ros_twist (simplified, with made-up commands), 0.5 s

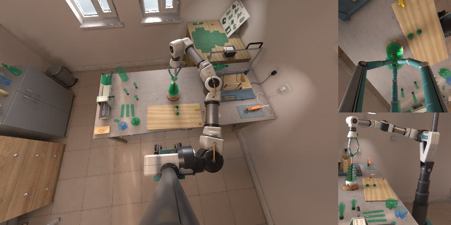R 711 -99 330, 0 0 -100, -53 85 0, 17, tips 0 -15 198, 14 8 199, -12 7 199. Base. Camera 45 -10 1154, 37 -2 -93, -7 -100 0

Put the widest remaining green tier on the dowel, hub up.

twist: {linear: {x: 0.000, y: 0.000, z: -0.121}, angular: {x: 0.00, y: 0.00, z: 0.00}}
gripper: {position: 0.002}
thumb: {thumb_x: 0.000, thumb_y: 0.000, thumb_z: 0.000}
index: {index_x: 0.000, index_y: 0.000, index_z: 0.000}
middle: {middle_x: 0.000, middle_y: 0.000, middle_z: 0.000}
cmd_vel: {linear: {x: 0.000, y: 0.000}, angular: {z: 0.000}}
